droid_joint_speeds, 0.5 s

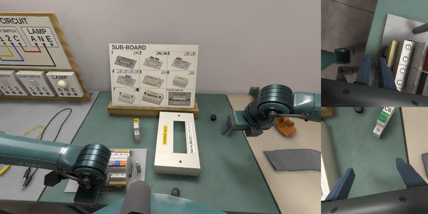R joints 92 77 -106 129 -116 73 64, 395 -321 123, 30 -8 -95, -14 -99 4, 80. L joints 80 37 -112 130 -115 94 1, 288 184 42, 4 34 -94, 99 -13 0, 15. Torso joints 457. Base. Head -7 43. Camera 112 -10 540, 73 -9 -68, -13 -99 0

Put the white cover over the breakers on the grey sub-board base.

[0.00, 0.00, 0.00, 0.00, 0.00, 0.00, 0.00, 0.27, 0.15, 0.04, 0.13, 0.13, 0.21, 0.09, 0.01, 0.86, 0.000, 0.000, 0.000, 0.000, 0.00, 0.00]
